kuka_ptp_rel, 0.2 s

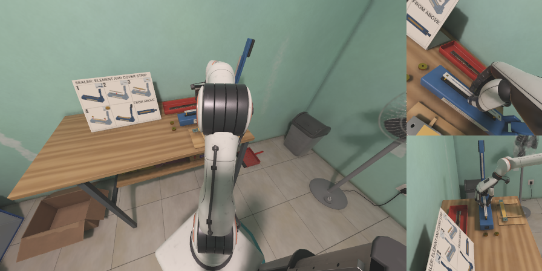R joints 45 15 89 8 50 -51, 567 -413 94, -1 -2 -100, 94 -34 0, 10, tips 21 54 177, 30 87 179, 6 84 178, -13 49 91, -27 50 83. Torso joints 344. Base. Camera 2 99 566, 54 -49 -69, -68 -73 0

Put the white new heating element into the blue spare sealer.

PTP_REL {A1 0.00, A2 0.14, A3 0.51, A4 0.46, A5 -0.72, A6 -0.13}
GRIP(0.0)
